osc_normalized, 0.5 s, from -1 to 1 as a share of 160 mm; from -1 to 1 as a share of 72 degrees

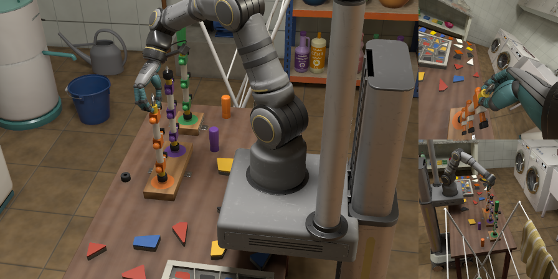R 393 -127 280, -22 18 -96, 61 79 0, 13, tips 12 26 104, 20 51 105, 5 51 106. Base. Camera -20 1079 1069, 18 -79 -58, -98 -19 -4

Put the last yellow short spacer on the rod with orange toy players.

[0.127, -0.069, 0.111, -0.001, -0.007, -0.042, 0.29, 0.000, -0.061, 0.002, 0.006, 0.077, 0.003, 0.000, 0.081, 0.003, 0.000, 0.000, 0.000]
